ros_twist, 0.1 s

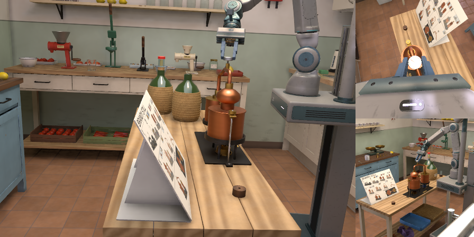R 432 239 1148, 8 62 -78, 99 -13 0, 34. Base. Camera 543 1585 1231, 5 -97 -25, -100 -7 5

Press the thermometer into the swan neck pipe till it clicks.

twist: {linear: {x: 0.000, y: 0.000, z: -0.020}, angular: {x: 0.00, y: 0.00, z: 0.00}}
gripper: {position: 0.024}
cmd_vel: {linear: {x: 0.000, y: 0.000}, angular: {z: 0.00}}
